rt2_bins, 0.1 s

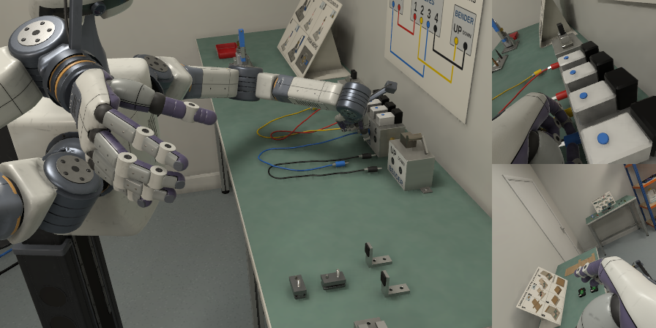R 341 -430 504, 94 -6 -34, -4 -100 7, 96, tips 15 -12 123, 21 106 124, 4 106 125, -13 107 122, -28 104 102. L 574 487 30, 31 18 -93, 32 -94 -8, 1, tips 15 -35 105, 19 -58 107, 7 -45 62, -10 -43 56, -22 -41 51. Base. Camera 467 -868 734, -15 85 -50, 99 13 -7

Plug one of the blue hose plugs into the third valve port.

0 128 128 128 128 128 128 0 128 128 128 128 128 128 128 128 128 128 128 128 128 128 128 129 128 128 128 128 128 255 128 128 128 128 128 128 128 128 128 128 128 128 128 128 128 128 128 128
